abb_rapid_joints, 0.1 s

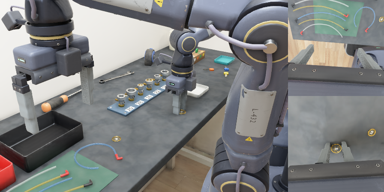R joints -36 22 4 112 -19 61 51, 333 -26 12, 0 0 -100, 0 -100 0, 27. L joints 17 -4 -2 76 -19 101 -24, 315 436 220, 0 0 -100, 0 -100 0, 110. Torso joints 374. Camera -53 708 465, 52 -73 -45, -81 -58 0
T_ROB_R: MoveAbsJ [-35.9,21.7,4.1,111.7,-19.1,61.4,51.4], vmax, fine, tool0;
T_ROB_R: g_MoveTo 27.4;
T_ROB_L: MoveAbsJ [17.2,-4.4,-2.1,75.9,-19.4,101.1,-24.3], vmax, fine, tool0;
T_ROB_L: g_MoveTo 110.0;
Set_torso [374.3];

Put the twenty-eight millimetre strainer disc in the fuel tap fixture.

T_ROB_R: MoveAbsJ [-35.9,21.6,4.2,110.8,-19.0,62.4,51.1], vmax, fine, tool0;
T_ROB_R: g_MoveTo 24.7;
